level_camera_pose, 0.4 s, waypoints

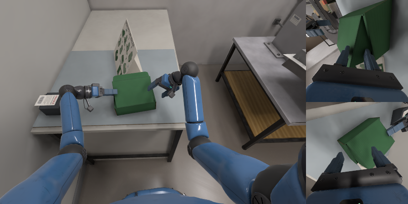R 20 590 505, -60 79 15, -80 -61 0, 85. L -223 630 533, 83 43 37, -56 72 42, 45. Base. Camera 763, 0 80 59, 100 0 0
R505648376440579515420439500085 L444657383583543537444572542045 B500500500

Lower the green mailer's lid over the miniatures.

R491651370464586535427450547085 L444657383582543537444572542045
